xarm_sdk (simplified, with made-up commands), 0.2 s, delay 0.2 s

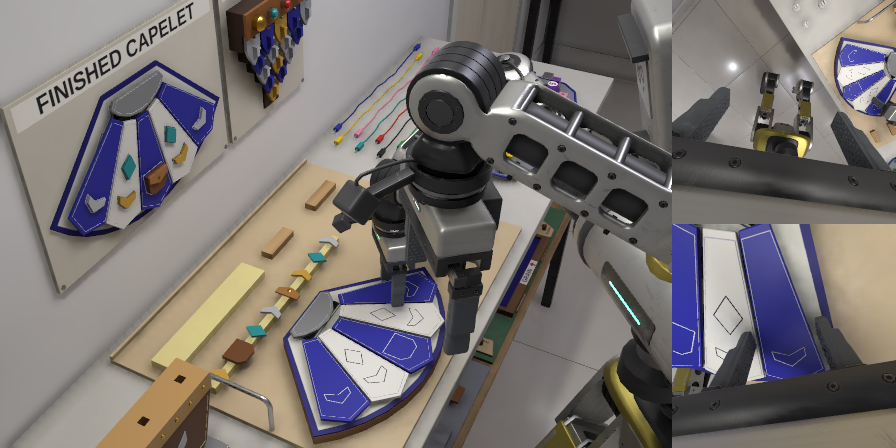R 293 -354 871, 0 9 -100, -2 -100 -9, 65. L 393 95 1299, 0 0 -100, 0 -100 0, 110. Base. Camera 587 583 1800, -16 -76 -63, -98 21 0
right.set_servo_cartesian([293.2, -354.5, 871.3, -175.0, 0.1, -1.0])
right.set_gripper_position(503)
left.set_servo_cartesian([392.5, 94.9, 1299.3, 180.0, 0.0, 0.0])
left.set_gripper_position(850)
base.move(0.0, 0.0, 0.0)

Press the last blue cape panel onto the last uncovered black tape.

right.set_servo_cartesian([298.5, -353.5, 876.7, -179.8, 0.3, -0.5])
right.set_gripper_position(194)
